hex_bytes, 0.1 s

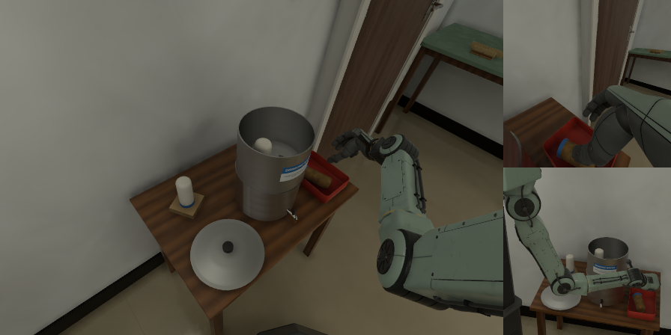R 335 628 655, -49 84 25, 45 -1 89, 61, tips 19 16 149, 30 96 150, 8 97 150, -13 48 79. Base. Camera 1434, 5 74 67, 100 -7 0

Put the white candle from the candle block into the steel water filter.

93781473E81C7D77B1762800800800800800800800800800800800800800800800
